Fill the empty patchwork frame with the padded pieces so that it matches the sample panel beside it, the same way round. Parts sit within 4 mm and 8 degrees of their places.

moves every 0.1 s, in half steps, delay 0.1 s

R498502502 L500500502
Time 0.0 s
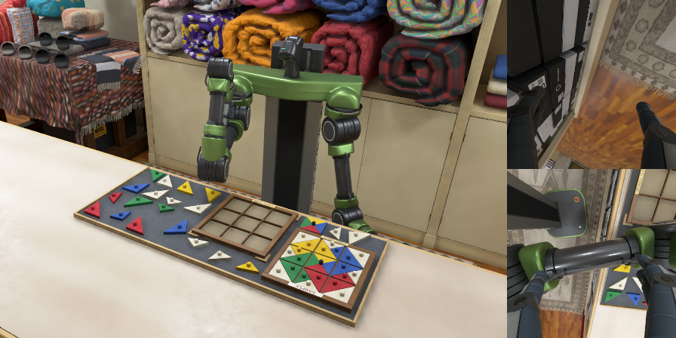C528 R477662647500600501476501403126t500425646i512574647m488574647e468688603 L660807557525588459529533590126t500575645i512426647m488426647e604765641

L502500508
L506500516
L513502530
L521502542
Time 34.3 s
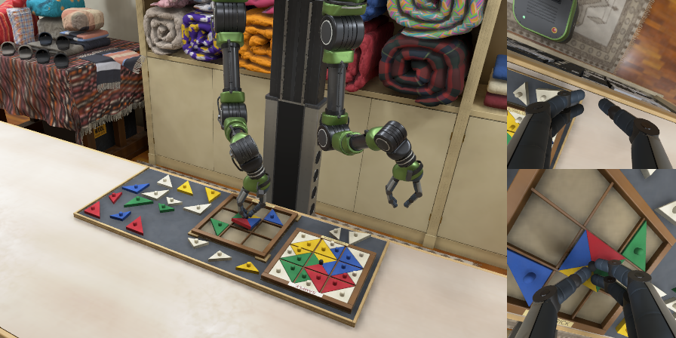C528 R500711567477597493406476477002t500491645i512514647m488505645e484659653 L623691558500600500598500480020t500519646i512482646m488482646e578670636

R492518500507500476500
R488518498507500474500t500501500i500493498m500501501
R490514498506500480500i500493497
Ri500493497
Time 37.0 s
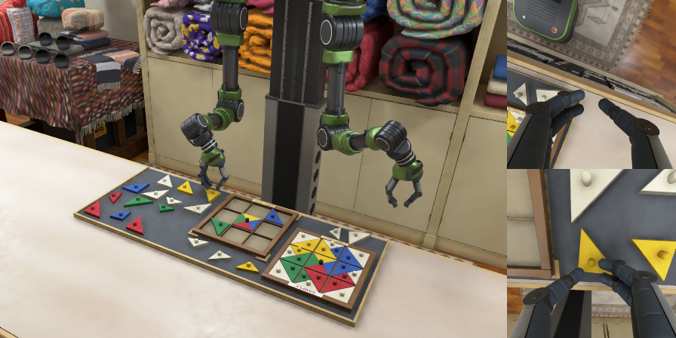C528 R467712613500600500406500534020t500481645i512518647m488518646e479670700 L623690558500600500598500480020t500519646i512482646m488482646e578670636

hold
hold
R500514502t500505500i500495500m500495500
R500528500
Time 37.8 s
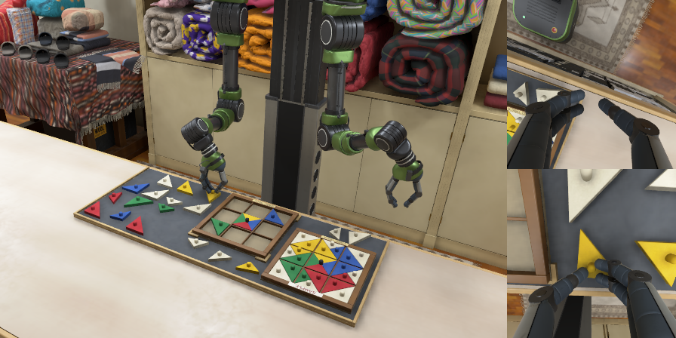C528 R467716613500600500406500534008t500487645i512513647m488512647e479670700 L623690558500600500598500480020t500519646i512482646m488482646e578670636

Rt500499500m500495500
Rm500495500
Rt500503499i500496499m500499500
R500500502t500507497i500494498m500498498
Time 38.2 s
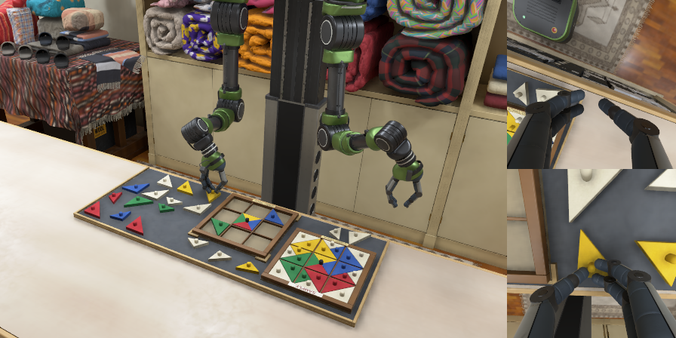C528 R467716613500600500406500534005t500487646i512513647m488506647e479670700 L623691558500600500598500480020t500519646i512482646m488482646e578670636

R502484502500492508500
R504464502498478518500t500506498
R510450502495458530500
R516448500493442540500t500503500m500502501
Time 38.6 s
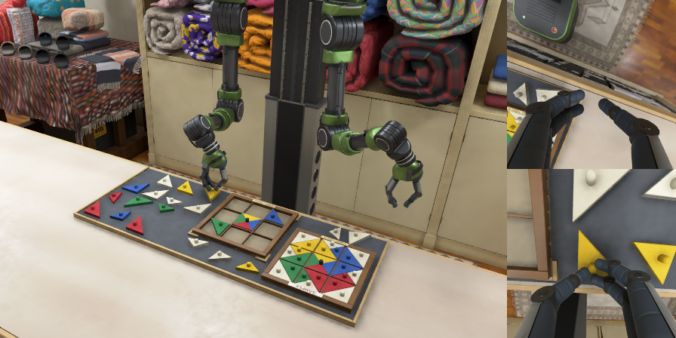C528 R468712613494600499404494527002t500490645i512513647m488505645e479670700 L623690558500600500598500480020t500519646i512482646m488482646e578670636

R522456498487422546500i500495498
R526466495483406548500
R530480495479394546500
R530490491477388543500
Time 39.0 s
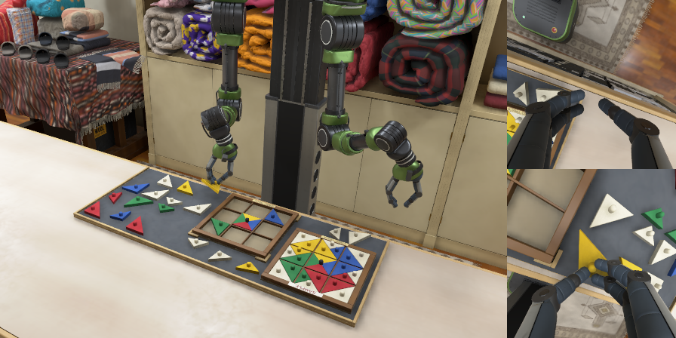C528 R471704612471594482407468483003t500489646i512513647m488506646e478670701 L623691558500600500598500480020t500519646i512482646m488482646e578670636

R528498489477386537500
R526500485479384530500
R522502482483386524500t500504498i500494498
R521502476487386522500m500499500
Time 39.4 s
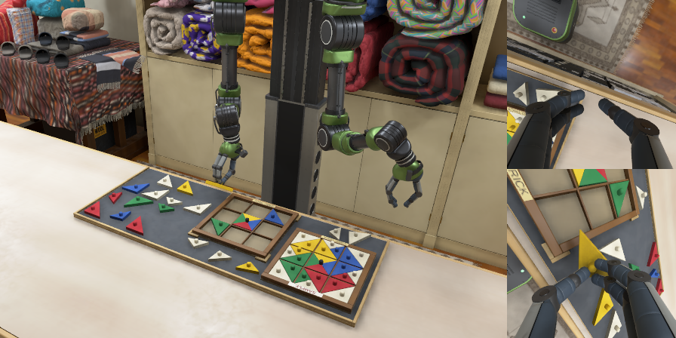C528 R475703608475583451444446437003t500489646i512513647m488506646e478670707 L623690558500600500598500480020t500519646i512482646m488482646e578670636

R517502472490388520500t500505498
R517504470492388518500
R517504468496388516500
R517504468498388516500
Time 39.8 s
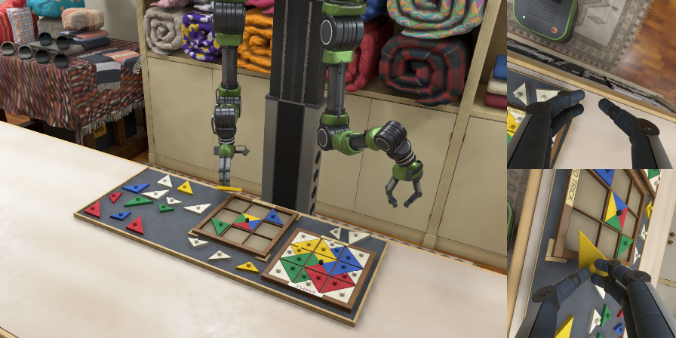C528 R479704603504579439500439421002t500490645i512513647m488506646e478670708 L623691558500600500598500480020t500519646i512482646m488482646e578670636

R519502466500386516500
R519502466504386516500
R521502464508382516500
R523500463512380520500
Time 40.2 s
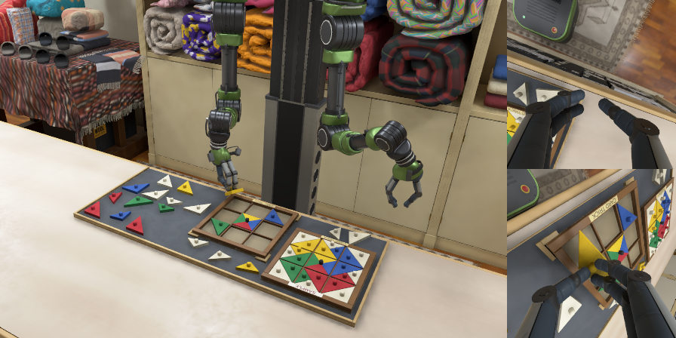C528 R483704597535581453554442439002t500490645i512513647m488505646e478670698 L623690558500600500598500480020t500519646i512482646m488482646e578670636

R527498465516376522500
R529496467517376526500
R529496469515374528500
R529498473513374530500
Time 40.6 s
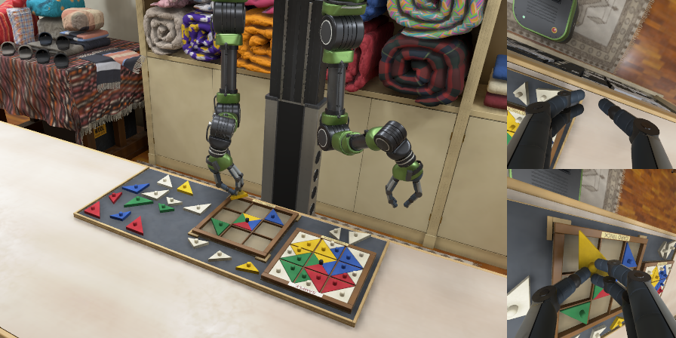C528 R488704591545589491588454488002t500490645i512513647m488505646e478669680 L623691557500600500598500480020t500519646i512482646m488482646e578670636

R527502475509374530500
R526506479507374530500
R522512484503378526500
R520520488501384524500
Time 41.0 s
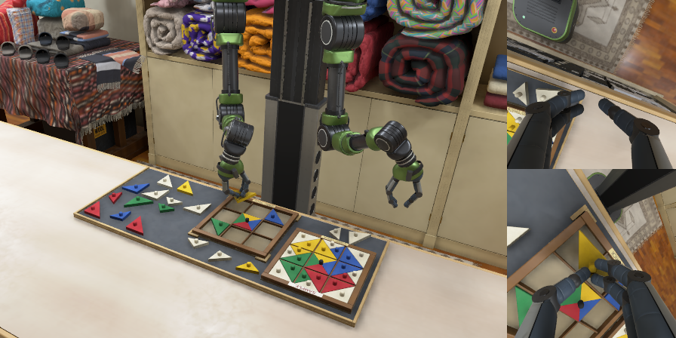C528 R492704587523595523579468552002t500490645i512513647m488505646e481666668 L623691558500600500598500480020t500519646i512482646m488482646e578670636

R514526494498398520500
R510528498496416516500
R506522500496448510500
R502514502t500503499
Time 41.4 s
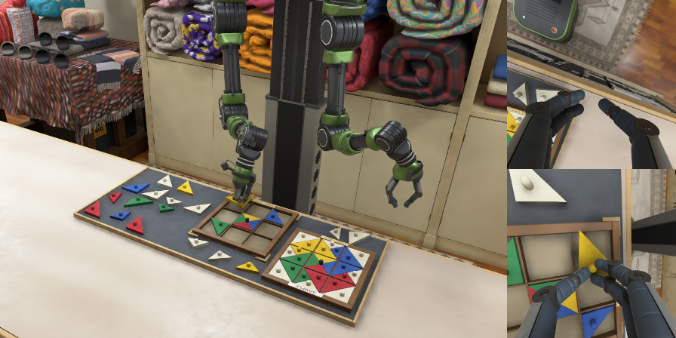C528 R494708586496596529541475588002t500490645i512513647m488505646e484666668 L623691558500600500598500480020t500519646i512482646m488482646e578670636

Rt500502499m500501500
hold
R500500502500500498500
hold
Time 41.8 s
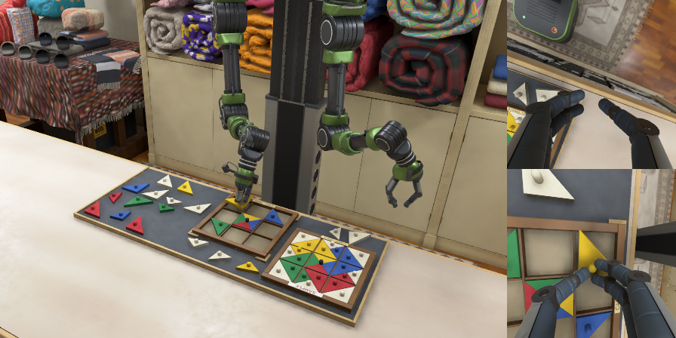C528 R494709586493596528536476590003t500489646i512513647m488506646e484666669 L623691558500600500598500480020t500519646i512482646m488482646e578670636

hold
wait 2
R496510502500496500500
R496520500502494498500
R498522496
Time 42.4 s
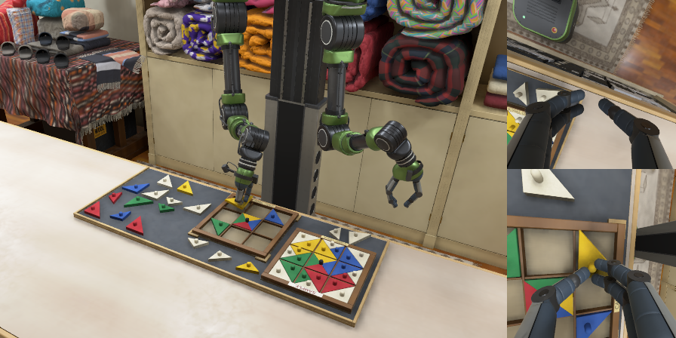C528 R494709586494596528535476591003t500489646i512513647m488506646e484666669 L623691558500600500598500480020t500519646i512482646m488482646e578670636

R500516490500498498500
R500512494490498496500
R498512502478500492500
R496514512466500489500i500494498
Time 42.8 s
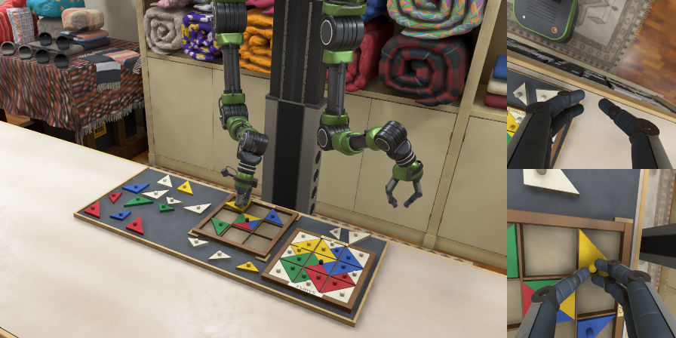C528 R494712584494596528533476591003t500490645i512514647m488506646e484666669 L623691558500600500598500480020t500519646i512482646m488482646e578670636

R496514516462500489500t500501500
R496512512472500491500
Ri500491497
Rt500503499m500499500
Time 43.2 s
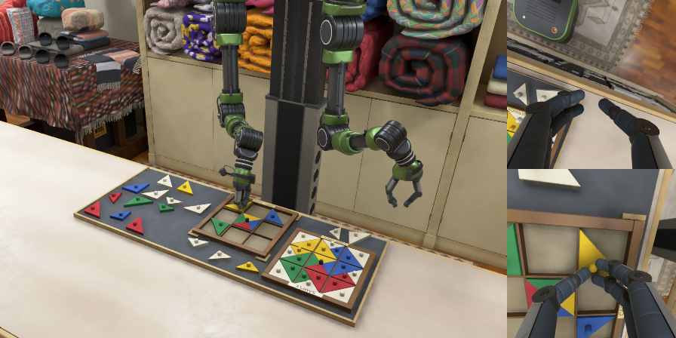C528 R494714586500600509531491595003t500490645i512514647m488506646e481669681 L623690558500600500598500480020t500519646i512482646m488482646e578670636

Ri500492497
hold
hold
R500504504t500501500i500496499
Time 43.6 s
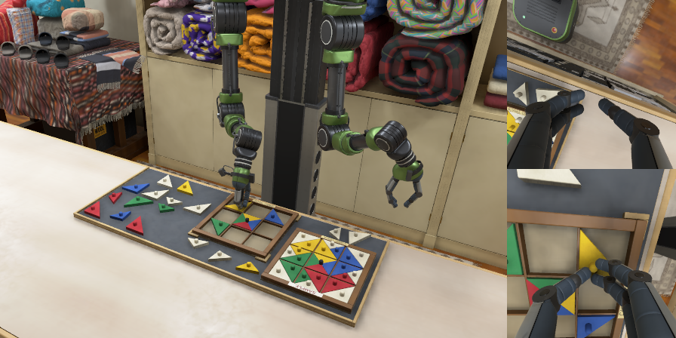C528 R493714586501600507532493595002t500491645i512514647m488506646e481669682 L623691558500600500598500480020t500519646i512482646m488482646e578670636

R500506504t500499500i500499500
Rt500498500i500501500m500502500
R500502502t500497500i500503500m500504500
R496488504498504500500t500495500i500504499m500505500
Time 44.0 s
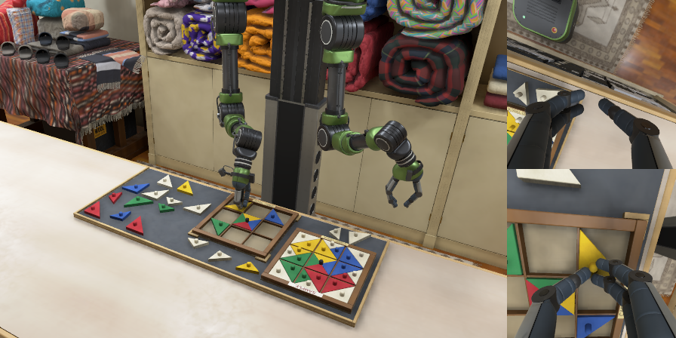C528 R493714586501600507531493595003t500490645i512515648m488506646e481669682 L623691558500600500598500480020t500519646i512482646m488482646e578670636

R490472508498510500500t500491500i500507499m500510500
R469460523498518500500t500492501i500504500m500509501
R445458539498522500500t500495501i500500499
R417464556498528500500i500498500
